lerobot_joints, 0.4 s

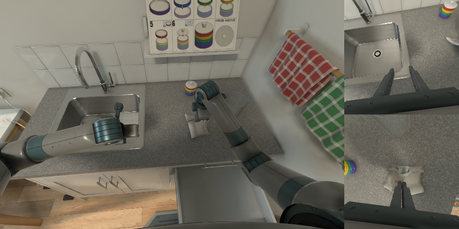R joints 27 15 -26 103 21 -110 120, 608 -185 983, 20 0 -98, -98 1 -20, 4. L joints 47 39 -74 134 26 -99 81, 512 157 1051, 50 0 -87, 0 -100 0, 50. Torso joints 941. Base. Head -5 52. Camera 130 -6 1659, 61 -5 -79, -9 -100 0
{"right_j1.pos": 27.1, "right_j2.pos": 15.1, "right_j3.pos": -25.9, "right_j4.pos": 102.8, "right_j5.pos": 21.3, "right_j6.pos": -109.6, "right_j7.pos": 120.4, "right_grip.pos": 3, "left_j1.pos": 46.6, "left_j2.pos": 39.5, "left_j3.pos": -74.1, "left_j4.pos": 134.4, "left_j5.pos": 26.4, "left_j6.pos": -98.9, "left_j7.pos": 80.6, "left_grip.pos": 39, "t1.pos": 941.3, "forward.pos": 0.0, "left.pos": 0.0, "turn_left.pos": 0.0, "pan.pos": -5.1, "tilt.pos": 52.1}

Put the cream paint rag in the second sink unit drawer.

{"right_j1.pos": 24.0, "right_j2.pos": 17.8, "right_j3.pos": -26.6, "right_j4.pos": 117.9, "right_j5.pos": 17.3, "right_j6.pos": -110.3, "right_j7.pos": 124.1, "right_grip.pos": 4, "left_j1.pos": 46.6, "left_j2.pos": 39.5, "left_j3.pos": -74.1, "left_j4.pos": 134.3, "left_j5.pos": 26.4, "left_j6.pos": -98.8, "left_j7.pos": 80.6, "left_grip.pos": 39, "t1.pos": 941.6, "forward.pos": -0.1, "left.pos": 0.0, "turn_left.pos": 0.0, "pan.pos": -5.1, "tilt.pos": 52.1}
